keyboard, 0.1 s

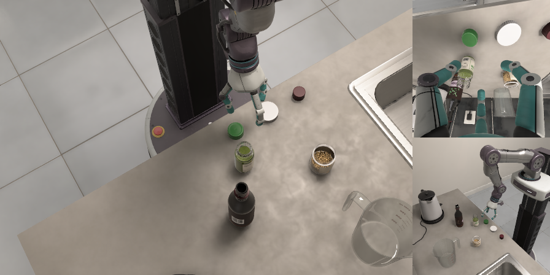R 37 1081 534, 10 94 -33, 99 -13 -8, 71, tips 0 -43 123, 36 21 123, -36 21 123. Camera 1195, -5 92 40, 100 6 0

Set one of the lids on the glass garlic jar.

> d12 f15 w8 q1 l1
